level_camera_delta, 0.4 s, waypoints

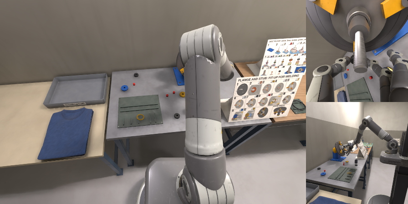R 240 639 732, -43 58 69, 53 78 -33, 34, tips 0 -31 175, 30 94 176, 0 27 178, -30 94 176. Base. Head 0 54. Camera 1693, 0 81 59, 100 0 0

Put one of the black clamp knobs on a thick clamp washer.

R499504508500500500485t500511497i500500500m500483495r500500500 B500500500
